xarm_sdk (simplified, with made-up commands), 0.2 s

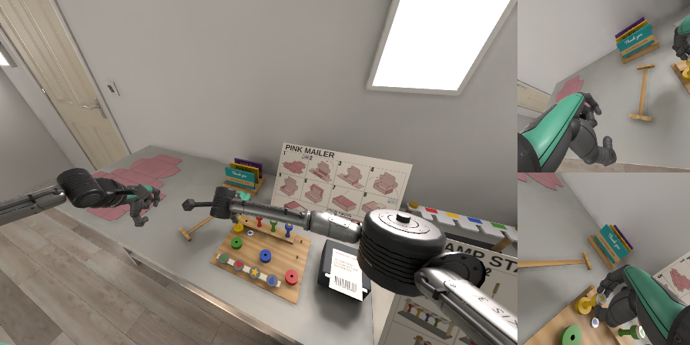R 522 156 88, 10 -7 -99, 99 12 9, 20, tips 15 27 124, 24 63 126, 6 62 125, -10 40 66, -21 39 59. L 437 401 152, 0 0 -100, -99 -12 0, 28, tips 16 -17 107, 16 -77 108, 7 -44 75, -10 -41 66, -21 -39 59. Base. Head 9 31. Camera 120 14 571, 80 13 -58, 15 -99 -1
right.set_servo_cartesian([521.8, 156.2, 87.5, 174.9, 4.7, 96.2])
right.set_gripper_position(179)
right.move_thumb(15.0, 27.0, 124.0)
right.move_index(23.8, 62.8, 125.5)
right.move_middle(6.5, 61.7, 125.2)
right.move_ring(-10.0, 40.3, 66.2)
right.move_little(-21.0, 39.3, 59.4)
left.set_servo_cartesian([436.5, 400.5, 152.4, 179.9, 0.2, -82.9])
left.set_gripper_position(249)
left.move_thumb(16.3, -17.2, 106.9)
left.move_index(16.0, -76.9, 107.7)
left.move_middle(6.5, -43.6, 74.5)
left.move_ring(-9.9, -40.5, 65.6)
left.move_little(-21.4, -39.0, 59.3)
base.move(0.0, 0.0, 0.0)
head.move(8.6, 31.5)

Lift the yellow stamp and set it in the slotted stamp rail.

right.set_servo_cartesian([521.5, 156.2, 87.6, 174.9, 4.7, 96.2])
right.set_gripper_position(158)
right.move_thumb(15.0, 26.1, 124.1)
right.move_index(23.8, 61.4, 125.6)
right.move_middle(6.5, 60.2, 125.3)
right.move_ring(-10.1, 40.3, 65.4)
right.move_little(-21.2, 39.3, 59.6)
left.set_servo_cartesian([436.5, 400.6, 152.3, 179.9, 0.2, -83.0])
left.set_gripper_position(247)
left.move_thumb(16.4, -17.2, 106.9)
left.move_index(16.2, -77.1, 107.8)
left.move_middle(6.6, -43.7, 74.6)
left.move_ring(-9.9, -40.6, 64.9)
left.move_little(-20.9, -39.2, 59.2)
base.move(0.0, -0.1, 0.0)
head.move(8.5, 31.5)
